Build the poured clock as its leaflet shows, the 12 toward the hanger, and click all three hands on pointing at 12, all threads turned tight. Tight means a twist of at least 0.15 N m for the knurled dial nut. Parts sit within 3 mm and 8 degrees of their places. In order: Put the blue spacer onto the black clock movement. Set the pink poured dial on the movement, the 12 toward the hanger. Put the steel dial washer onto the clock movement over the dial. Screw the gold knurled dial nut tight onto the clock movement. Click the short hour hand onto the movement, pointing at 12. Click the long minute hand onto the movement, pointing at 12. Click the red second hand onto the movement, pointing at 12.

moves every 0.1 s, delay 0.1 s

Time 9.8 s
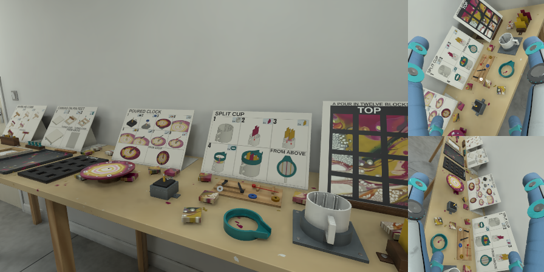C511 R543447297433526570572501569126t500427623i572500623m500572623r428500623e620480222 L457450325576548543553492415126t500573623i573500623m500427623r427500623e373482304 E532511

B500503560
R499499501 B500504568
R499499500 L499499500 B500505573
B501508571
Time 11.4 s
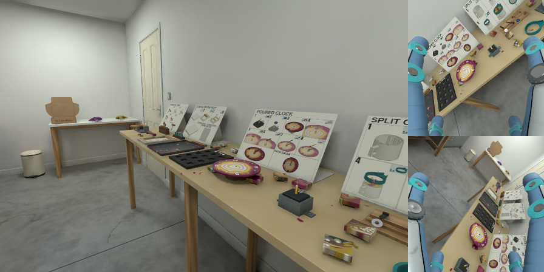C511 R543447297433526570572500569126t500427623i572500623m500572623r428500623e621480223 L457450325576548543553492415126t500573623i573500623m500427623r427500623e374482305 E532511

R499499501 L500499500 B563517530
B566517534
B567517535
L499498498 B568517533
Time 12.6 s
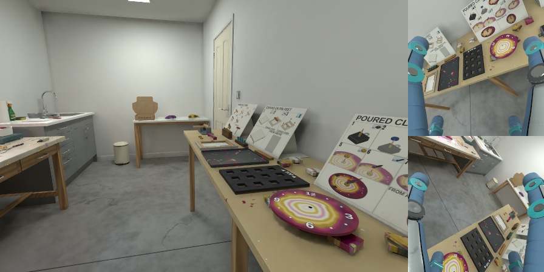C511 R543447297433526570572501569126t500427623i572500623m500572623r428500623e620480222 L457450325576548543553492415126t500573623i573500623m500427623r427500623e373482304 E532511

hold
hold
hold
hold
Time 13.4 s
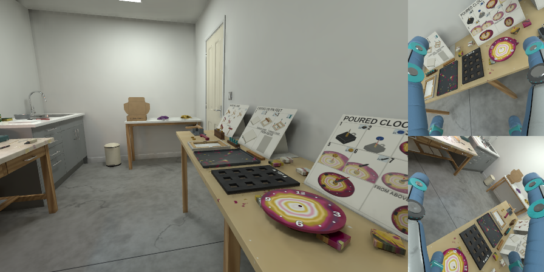C511 R543447297433526570572501569126t500427623i572500623m500572623r428500623e620480223 L457450325576548543553492415126t500573623i573500623m500427623r427500623e373482305 E532511

B500500500 E494501
E475506
E445513
E412521
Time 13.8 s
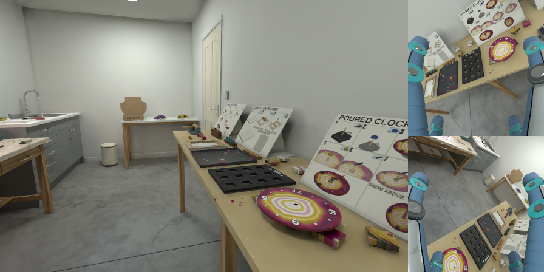C511 R541447298431526568570501571126t500427623i572500623m500572623r428500623e621480226 L454450324575548546555492417126t500573623i573500623m500427623r427500623e371482301 E531511

E384528
E364533
E357535
E360534
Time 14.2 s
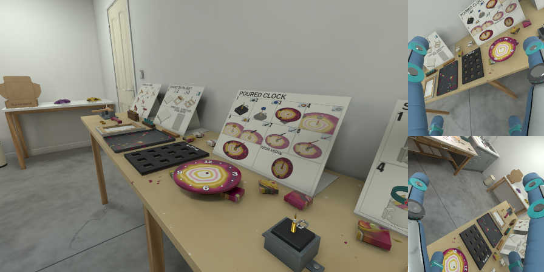C518 R506445309408526531532501595126t500427623i572500623m500572623r428500623e609478279 L416448295548548574586492449126t500573623i573500623m500427623r427500623e352479237 E505518

E377529
E404523
E439515
hold
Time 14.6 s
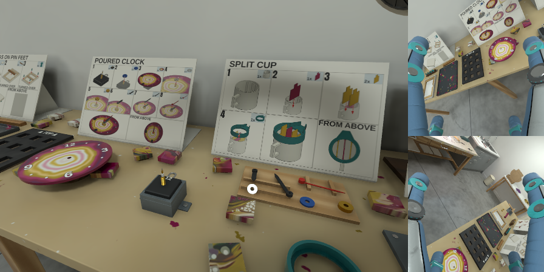C525 R461441300406526477477501597126t500427623i572500623m500572623r428500623e564475330 L393444240501548588600492503126t500573623i573500623m500427623r427500623e369476157 E473525

hold
hold
hold
hold
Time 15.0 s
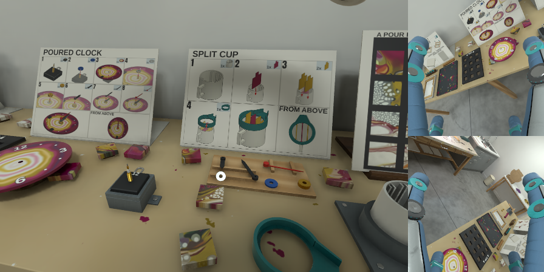C527 R453441296409526468467501594126t500427623i572500623m500572623r428500623e553474336 L392444229492548587599492513126t500573623i573500623m500427623r427500623e377475144 E467527

hold
hold
Ri503500499r497500499
Ri510500495r490500495
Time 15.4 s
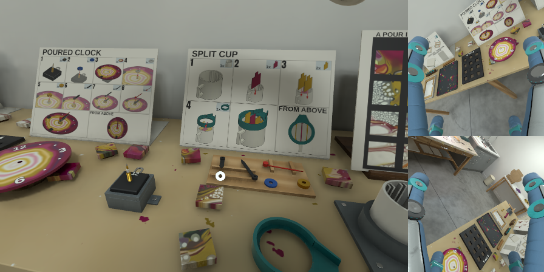C527 R453441296409526468467501594126t500427623i572500623m500572623r428500623e553474336 L392444229492548587599492514126t500573623i573500623m500427623r427500623e377475144 E466527

Ri517500491r483500491
Ri514500492r486500492
Ri511500493r489500493
Ri507500494r493500494
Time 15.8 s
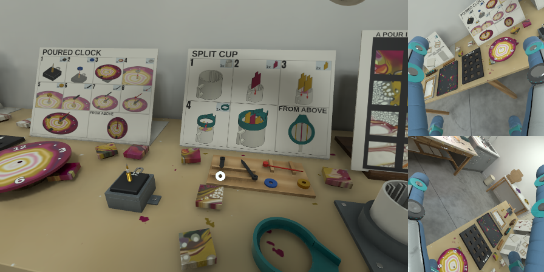C527 R453441296409526468467501594126t500427623i587500616m500572623r413500616e553474336 L392444229492548587599492514126t500573623i573500623m500427623r427500623e377475144 E466527

Ri507500494r493500494
Ri503500497r497500497
Rt500502500i505500496m500499500r495500496
R508508503507500496500t500510500m500490500
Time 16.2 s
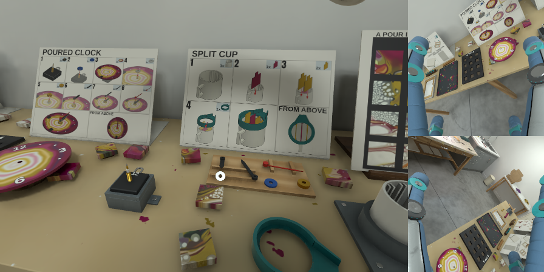C527 R453441296409526468467501594126t500427623i592500612m500572623r408500612e553474336 L392444229492548587599492514126t500573623i573500623m500427623r427500623e377475144 E466527

R518520507516499491500t500512500m500488500
R525527510521498488500t500511500m500489500
R527531511523497486500t500508499m500490499
R526532511524496485500t500506500m500489500
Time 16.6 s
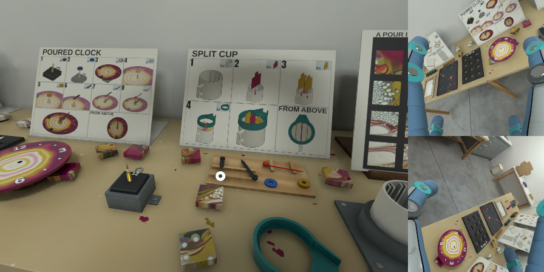C527 R460449299413542473465486592108t500439623i595500609m500561624r405500609e559471337 L392444229492548587599492514126t500573623i573500623m500427623r427500623e377475144 E466527

R526532511524495484500t500505500m500489500
R527533511523494484500t500505500m500488500
R527533513522493484500t500506500m500489497
R527537517523491483500t500508500m500489494
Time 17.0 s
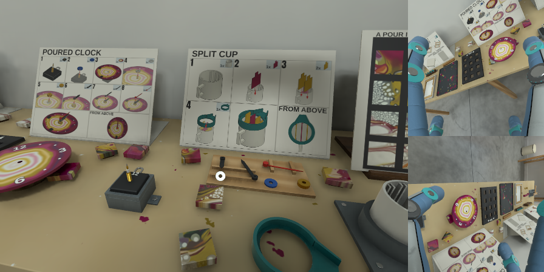C527 R472465305427567488453463580088t500446623i596500609m500548623r404500609e567467337 L392444229492548587599492514126t500573623i573500623m500427623r427500623e377475144 E466527

R527541521524489484500t500508500m500488490
R527543525523488485500t500508498m500488490
R526544528522488486500t500507496m500488493
R526545529521487486500t500509493m500496497
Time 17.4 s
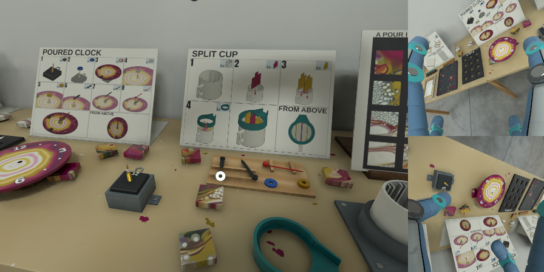C527 R484483315446584505432452556063t500456623i596500609m500533614r404500609e575468336 L392444229492548587599492514126t500573623i573500623m500427623r427500623e377476144 E466527

R525544529520486486500t500512490m500496499
R525544529520486485500t500513492m500497500
R525544528519486485500t500509495
R529544524514485484500t500503500m500498499
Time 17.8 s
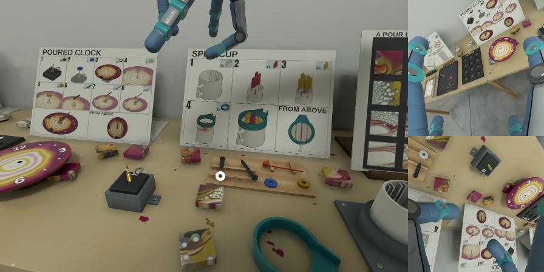C527 R495504329462589524413456525043t500470613i596500609m500527611r404500609e584472334 L392444229492548587599492514126t500573623i573500623m500427623r427500623e377476144 E466527

R533544518508484483500t500502500i499500501m500487493r501500501
R538543511501483484500t500495501i501500499m500499500r499500499
R541540505494483485500t500500499
R543539501491483486500t500502499i501500499m500506503r499500499
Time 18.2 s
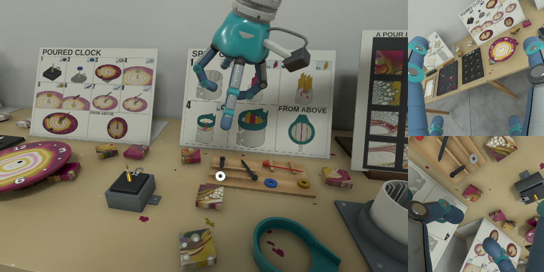C527 R510524337478593528403478497033t500473612i595500610m500519608r405500610e594476330 L392444229492548587599492514126t500573623i573500623m500427623r427500623e377475144 E466527

R543539499489483487500t500504499
R541537499489484488500
R537533500489485490500
R528528500491488493500i502500498r498500498e508502495
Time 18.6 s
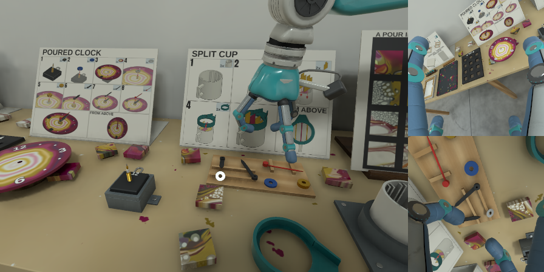C527 R529542337493599510404495474036t500475611i595500610m500525611r405500610e604477325 L392444229492548587599492514126t500573623i573500623m500427623r427500623e377475144 E466527

R517522499495493496500e503503498
R509514499498497497500
hold
hold
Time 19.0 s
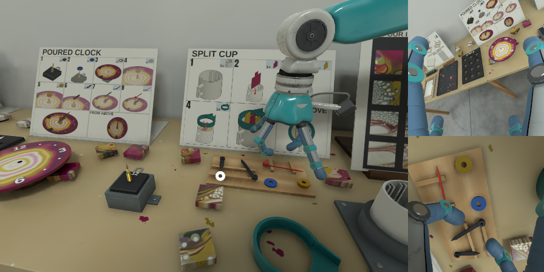C527 R538553337500600500407500463036t500475611i595500610m500525611r405500610e606478323 L392444229492548587599492514126t500573623i573500623m500427623r427500623e377475144 E466527

hold
hold
hold
R499498499
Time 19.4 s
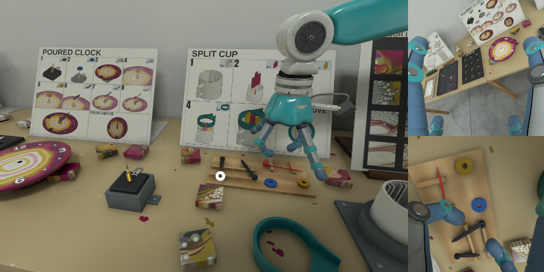C527 R538553337500600500407501463036t500475611i595500610m500525611r405500610e606478323 L392444229492548587599492514126t500573623i573500623m500427623r427500623e377475144 E466527

hold
R500498500
hold
hold
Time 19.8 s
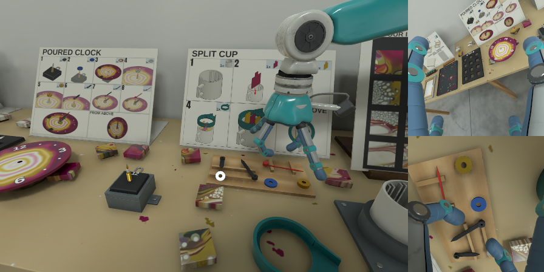C527 R538553337500600500407500463036t500475611i595500610m500525611r405500610e606478324 L392444229492548587599492514126t500573623i573500623m500427623r427500623e377475144 E466527

R498515499
R496531499
R496533500 L500499500
R498528500
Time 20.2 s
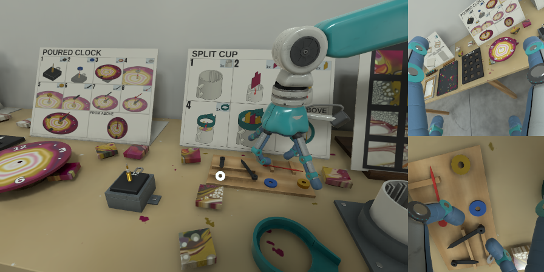C527 R537559337500600500407501463036t500475611i595500610m500525611r405500610e604483324 L392444229492548587599492514126t500573623i573500623m500427623r427500623e377475144 E466527

R499522499
R500517499
R500511500
R500506499
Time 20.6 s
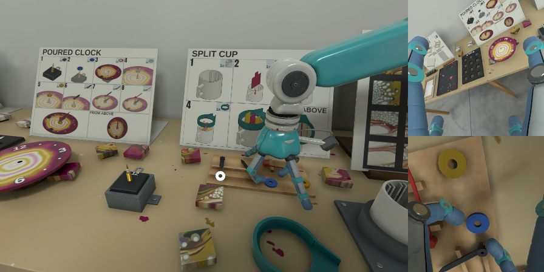C527 R536570337500600500407501463036t500475611i595500610m500525611r405500610e602489324 L392444229492548587599492514126t500573623i573500623m500427623r427500623e377475144 E466527

hold
hold
hold
R500499500
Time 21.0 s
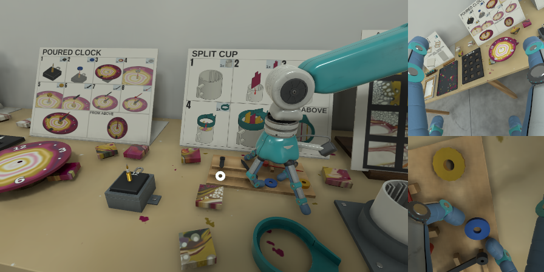C527 R536572337500600500407500463036t500475611i595500610m500525611r405500610e602490324 L392444229492548587599492514126t500573623i573500623m500427623r427500623e377475144 E466527

Rt500504500m500496500
Rt500505500m500495500
Rt500505500r499500499
Rt500504500i501500499m500495500
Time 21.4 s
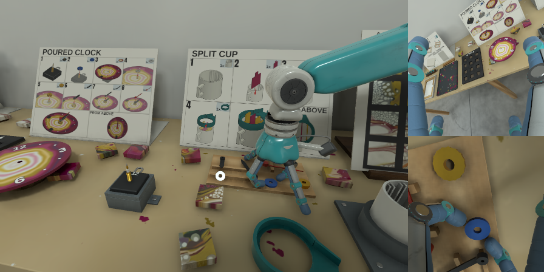C527 R536572337500600500407500463031t500478611i595500610m500522611r405500610e602490324 L392444229492548587599492514126t500573623i573500623m500427623r427500623e377475144 E466527

Rt500503500m500495500
Rt500503500m500495500r498500498
Rt500504500i502500498m500498500
Rt500501498m500497498r498500498
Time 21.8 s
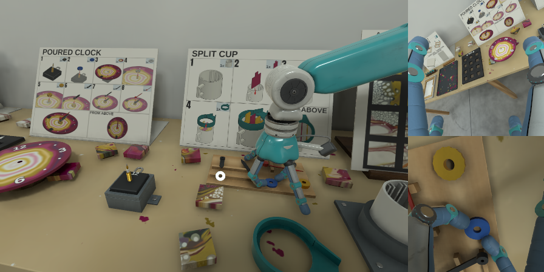C527 R536572337500600500407500463023t500482612i594500610m500518611r406500610e602490324 L392444229492548587599492514126t500573623i573500623m500427623r427500623e377475144 E466527

Rt500502497i499500500m500494496r501500500
R500500500i497500502r503500502
Rt500504498i496500503m500494497r504500503
R501501499i497500503r504500503
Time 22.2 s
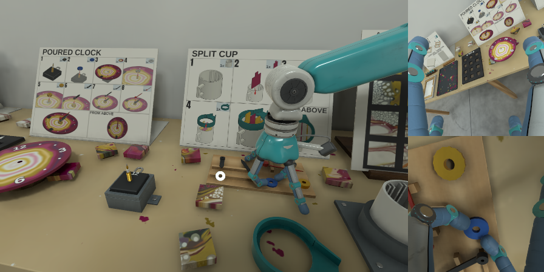C527 R536572337500600500407500463021t500482610i591500613m500517610r409500613e602490324 L392444229492548587599492514126t500573623i573500623m500427623r427500623e377475144 E466527

R501501499i498500502r504500503
Ri498500501m500494497r504500503
Rr504500503
hold
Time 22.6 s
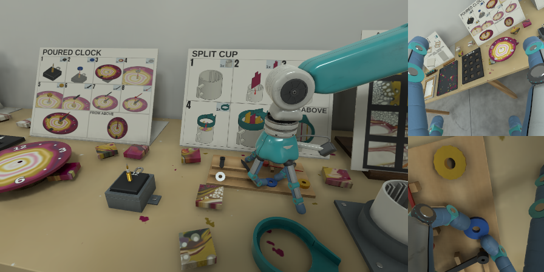C527 R536572337500600501407500463021t500482611i586500617m500517610r411500614e602490324 L392444229492548587599492514126t500573623i573500623m500427623r427500623e377475144 E466527

hold
R501496499
R501492498
R500482499
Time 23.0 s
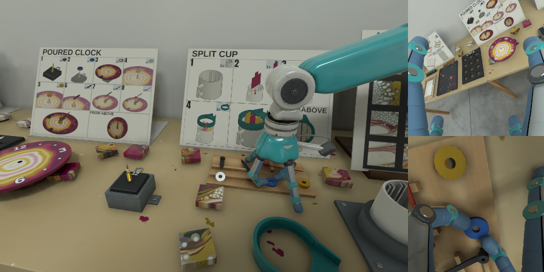C527 R536571337500600501407500463021t500482611i581500620m500517611r412500615e602490324 L392444229492548587599492514126t500573623i573500623m500427623r427500623e377475144 E466527

R496473500501499502500
R483471499508499506500
R471474499514500509500
R465480499517500511500
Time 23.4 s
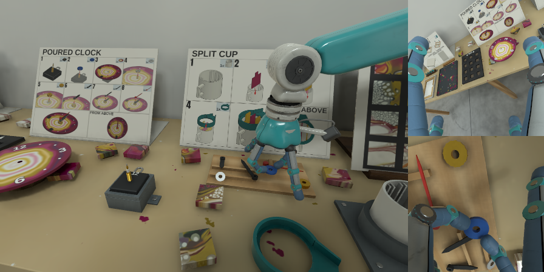C527 R532562337496600506408499462021t500482611i581500620m500517611r415500617e603486324 L392444229492548587599492514126t500573623i573500623m500427623r427500623e377475144 E466527

R462485499518499512500
R456486497517499512500
R449485494514499512500
R446486491508499511500
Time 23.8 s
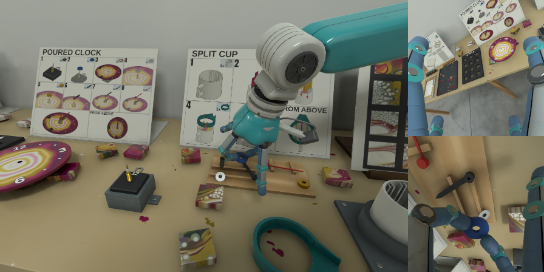C527 R515554337479593531409493460021t500482611i581500620m500517611r415500618e597490327 L392444229492548587599492514126t500573623i573500623m500427623r427500623e377475144 E466527

R444487488502498508500
R442488488495498502500
R443490489490499496500
R451493492488499491500
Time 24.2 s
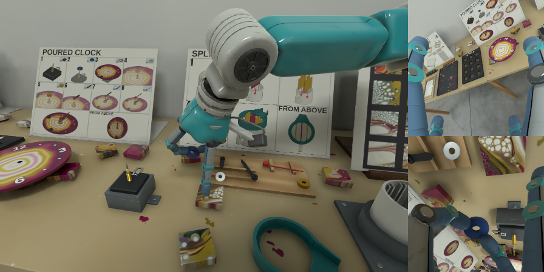C527 R489549332469589533411484458021t500482611i581500620m500517611r415500618e577499331 L392444229492548587599492514126t500573623i573500623m500427623r427500623e377475144 E466527

R459496494486499487500
R464497496485499485500
R468498497485499485500
R474502497488500488500
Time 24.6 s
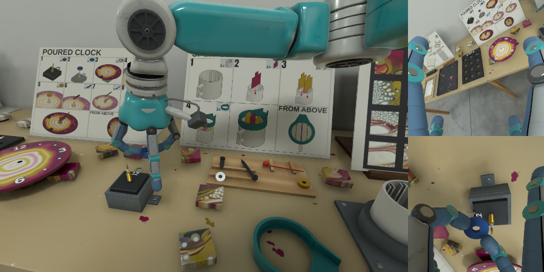C527 R470547329486598514409493459021t500482611i581500620m500517611r415500618e550497332 L392444229492548587599492514126t500573623i573500623m500427623r427500623e377475144 E466527

R482506498492500491500
R492505499496500495500
R498501500
hold
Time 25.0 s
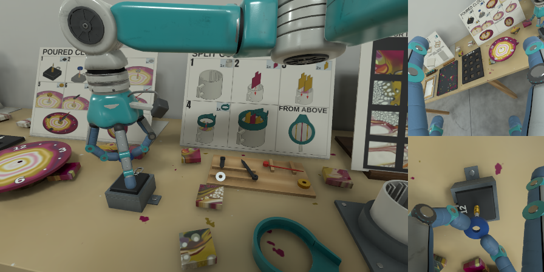C527 R462549328500600500409501459021t500482611i581500620m500517611r415500618e535496328 L392444229492548587599492514126t500573623i573500623m500427623r427500623e377475144 E466527

hold
hold
hold
R502499499
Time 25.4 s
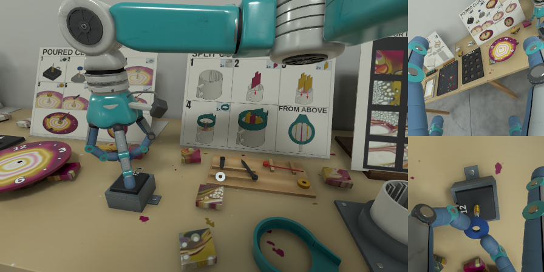C527 R462549328500600500409500459021t500482611i581500620m500517611r415500618e535496328 L392444229492548587599492514126t500573623i573500623m500427623r427500623e377475144 E466527

hold
R501499500
hold
hold
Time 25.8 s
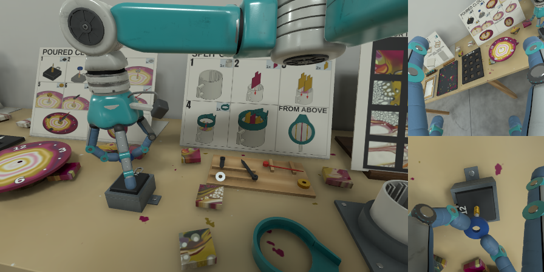C527 R462550328500600500409500459021t500482611i581500620m500517611r415500618e535496328 L392444229492548587599492514126t500573623i573500623m500427623r427500623e377475144 E466527

hold
R500499499
R499500499
R498502499
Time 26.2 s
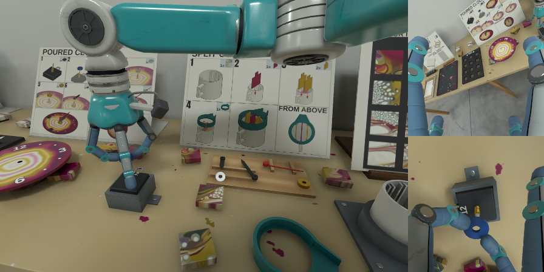C527 R462550328500600500409500459021t500482611i581500620m500517611r415500618e535496328 L392444229492548587599492514126t500573623i573500623m500427623r427500623e377475144 E466527

R499503499
R500504499
R501504499
R501504500
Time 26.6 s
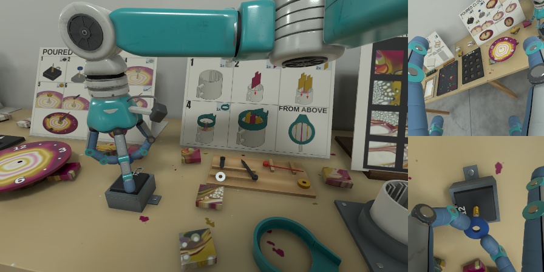C527 R462551328500600500409500459021t500482611i581500620m500517611r415500618e535497327 L392444229492548587599492514126t500573623i573500623m500427623r427500623e377475144 E466527

R501504500
R500504499
R500504499
R500504499
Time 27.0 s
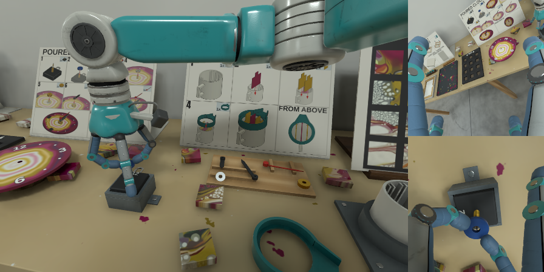C527 R462554328500600500409500459021t500482611i581500620m500517611r415500618e535498327 L392444229492548587599492514126t500573623i573500623m500427623r427500623e377475144 E466527

R501504500
R501503500
R500503500
R500503499
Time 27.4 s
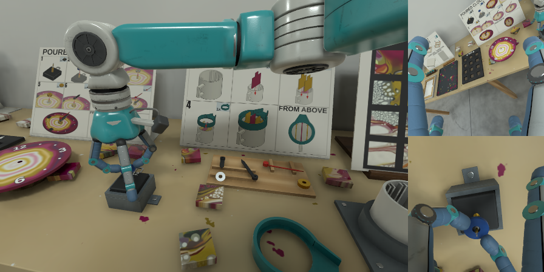C527 R462556328500600500409500459021t500482611i581500620m500517611r415500618e535499326 L392444229492548587599492514126t500573623i573500623m500427623r427500623e377475144 E466527

R501502499
R501502499
R500503500
R500504500
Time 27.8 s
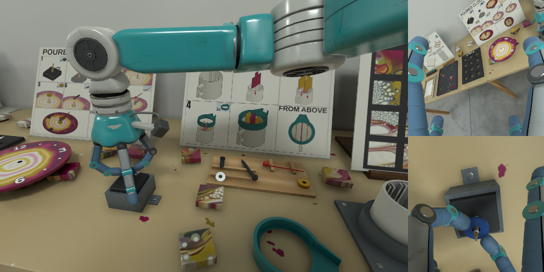C527 R462558328500600500409500459021t500482611i581500620m500517611r415500618e535500326 L392444229492548587599492514126t500573623i573500623m500427623r427500623e377475144 E466527

R501504499
R501504499
R500504499
R500504500
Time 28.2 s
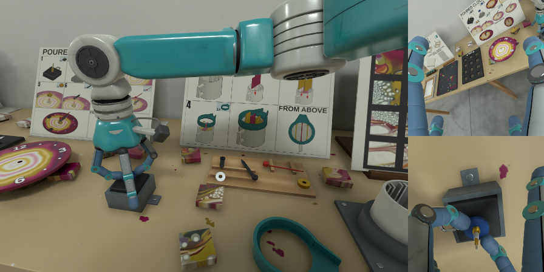C527 R462560328500600500409500459021t500482611i581500620m500517611r415500618e535501326 L392444229492548587599492514126t500573623i573500623m500427623r427500623e377475144 E466527

R500503500
R500501499
R501501499
hold
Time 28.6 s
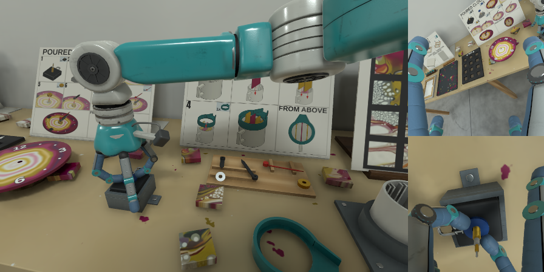C527 R462562328500600500409500459021t500482611i581500620m500517611r415500618e534502325 L392444229492548587599492514126t500573623i573500623m500427623r427500623e377475144 E466527

R500499500
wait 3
R501499499
hold
hold
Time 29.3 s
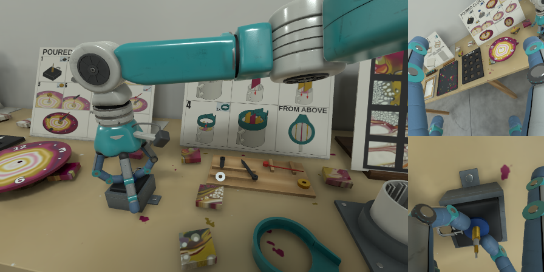C527 R462562328500600500409500459021t500482611i581500620m500517611r415500618e534502325 L392444229492548587599492514126t500573623i573500623m500427623r427500623e377475144 E466527

Lt500493503i495500502m500505502r505500502
Lt500466509i480500507m500520507r520500507
Lt500439505i461500509m500539509r539500509
Lt500421489i451500505m500549505r549500505
Lt500433478i464500502m500536502r536500502
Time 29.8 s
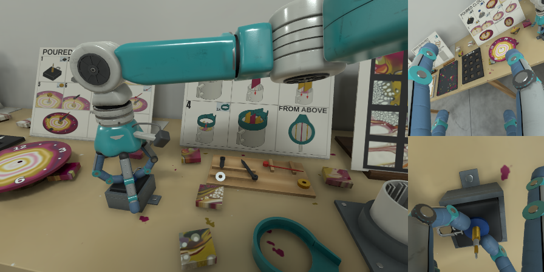C527 R462562328500600500409500459021t500482611i581500620m500517611r415500618e535502325 L392444229492548587599492514086t500542632i557500629m500443629r443500629e377475144 E466527

Lt500460480i480500499m500520499r520500499
hold
Lt500498498i496500499m500505498r504500499
Lt500503502i493500492m500509491r507500492
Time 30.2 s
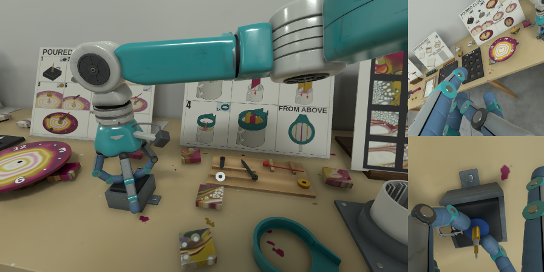C527 R462562328500600500409500459021t500482611i581500620m500517611r415500618e535502325 L392444229492548587599492514000t500480613i523500631m500474632r477500631e377475144 E466527

Lt500510506i492500477m500510477r508500477
Lt500516508i500500464m500506464r500500464
Lt500517509i506500468m500505467r494500468
Lt500514507i507500484m500506474r493500484
